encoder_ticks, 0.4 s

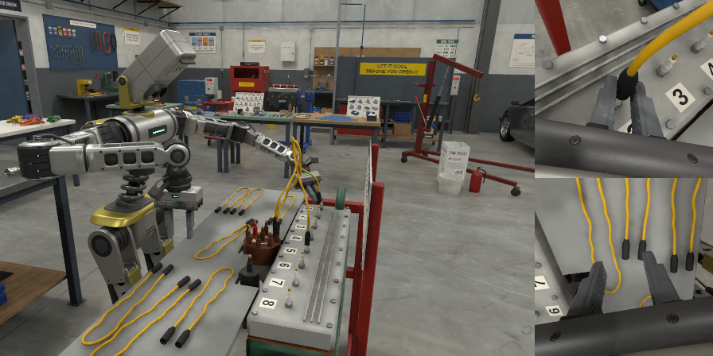R joints 106 77 -104 113 -86 90 -61, 380 -361 196, 0 0 -100, -99 -11 0, 41. L joints 73 48 -91 63 133 -32 -60, 641 263 104, 57 -55 -60, -69 -72 0, 16. Torso joints 470. Base. Camera 830 -1159 610, -26 92 -28, 96 27 2
3251,2929,869,3330,1066,3076,1350,41,2875,2599,1009,2765,3560,1687,1364,16,470,0,0,2048

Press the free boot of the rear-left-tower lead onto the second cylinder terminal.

3250,2929,869,3330,1066,3075,1349,41,2877,2589,1005,2758,3553,1694,1375,0,470,0,0,2048
